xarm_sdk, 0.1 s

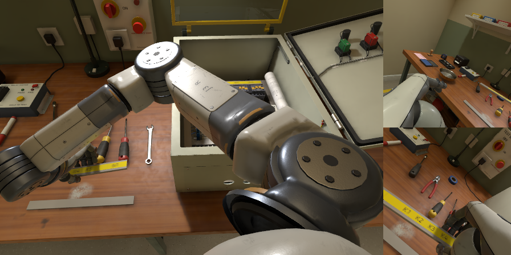R 450 -36 907, -1 0 -100, 80 -60 -1, 21, tips 16 29 124, 21 65 125, 4 65 125, -12 64 122, -28 63 110. L 275 336 935, 39 -82 -42, -92 -36 -14, 96, tips 15 12 123, 21 -106 124, 4 -106 125, -13 -107 122, -28 -104 102. Camera 91 -55 1372, 42 -45 -79, -74 -68 0
right.set_servo_cartesian([450.3, -35.7, 907.3, -179.6, 0.3, 53.3])
right.set_gripper_position(186)
right.move_thumb(15.9, 28.9, 123.6)
right.move_index(20.8, 65.0, 125.3)
right.move_middle(3.6, 64.7, 124.9)
right.move_ring(-12.4, 64.2, 121.7)
right.move_little(-27.7, 63.1, 109.6)
left.set_servo_cartesian([275.1, 335.9, 935.4, -161.8, -63.6, -84.9])
left.set_gripper_position(850)
left.move_thumb(15.0, 12.0, 123.1)
left.move_index(21.1, -105.7, 124.2)
left.move_middle(4.0, -106.2, 125.3)
left.move_ring(-12.6, -106.9, 121.5)
left.move_little(-28.1, -104.4, 102.2)

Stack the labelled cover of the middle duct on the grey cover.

right.set_servo_cartesian([452.1, -17.1, 893.0, -179.7, -0.1, 53.7])
right.set_gripper_position(49)
right.move_thumb(15.0, 39.9, 120.7)
right.move_index(20.7, 58.9, 123.7)
right.move_middle(4.6, 59.7, 123.9)
right.move_ring(-12.3, 62.8, 121.4)
right.move_little(-27.7, 61.2, 109.6)
left.set_servo_cartesian([275.0, 336.0, 935.5, -161.7, -63.7, -85.0])
